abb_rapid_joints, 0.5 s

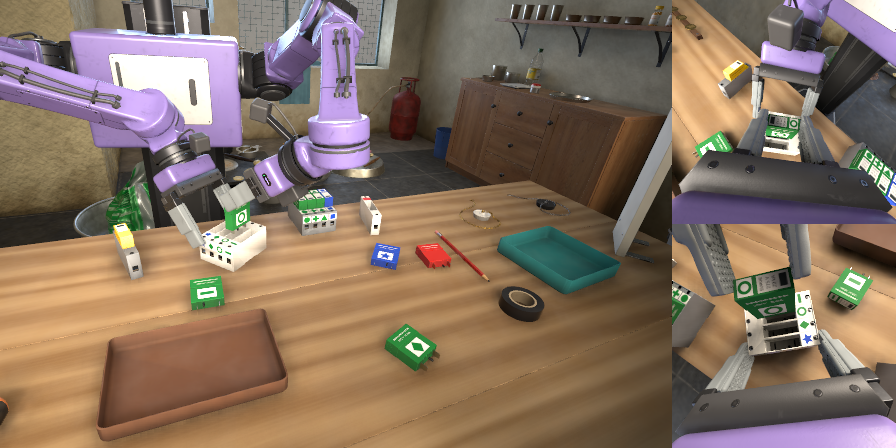R joints 103 16 73 106 56 57 36, 478 110 41, 38 43 -82, 75 -66 0, 89. L joints 124 18 19 68 54 -116 89, 512 152 117, -52 -61 -59, -76 65 0, 44. Torso joints 624. Camera 1096 146 382, -85 25 -47, 24 97 7
T_ROB_R: MoveAbsJ [103.5,16.4,73.3,106.0,56.4,56.9,36.1], vmax, fine, tool0;
T_ROB_R: g_MoveTo 89.5;
T_ROB_L: MoveAbsJ [124.3,17.9,19.5,67.5,53.6,-115.5,89.2], vmax, fine, tool0;
T_ROB_L: g_MoveTo 43.8;
Set_torso [623.5];

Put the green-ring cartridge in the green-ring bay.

T_ROB_R: MoveAbsJ [103.4,16.3,73.3,105.9,56.4,56.9,36.1], vmax, fine, tool0;
T_ROB_R: g_MoveTo 78.0;
T_ROB_L: MoveAbsJ [122.1,17.3,19.6,66.5,53.4,-115.2,88.2], vmax, fine, tool0;
T_ROB_L: g_MoveTo 30.0;
